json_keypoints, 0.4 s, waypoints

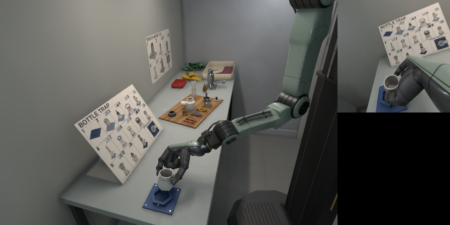R 585 247 78, 49 65 -59, 78 -62 -3, 33, tips 20 20 149, 20 91 150, 8 54 76, -14 52 67. Base. Camera 487 779 617, 11 -88 -47, -99 -7 -10
{"arm": {"points": [527.0, 169.3, 148.6, 564.6, 263.2, 78.9, 606.3, 230.2, 77.2], "thumb": [19.7, 20.3, 148.6], "index": [19.5, 91.3, 149.8], "middle": [8.0, 53.9, 75.7], "ring": [-13.9, 52.2, 67.3]}, "base": [0.0, 0.0, 0.000]}

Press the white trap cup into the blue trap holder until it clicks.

{"arm": {"points": [527.8, 203.5, 164.4, 581.2, 274.9, 81.8, 604.5, 244.9, 79.7], "thumb": [21.4, 47.1, 143.5], "index": [22.5, 65.8, 144.9], "middle": [8.0, 53.9, 75.6], "ring": [-13.8, 52.3, 67.3]}}
